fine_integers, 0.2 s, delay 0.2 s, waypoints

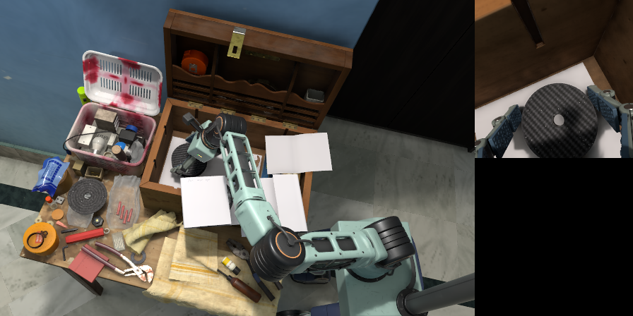R 560 -308 44, 42 -15 -89, -36 -93 -1, 105. Camera 538 290 1240, -11 -44 -89, -99 2 11
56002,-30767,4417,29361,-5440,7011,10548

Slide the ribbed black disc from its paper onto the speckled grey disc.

55970,-30671,3317,29355,-5432,6984,9653
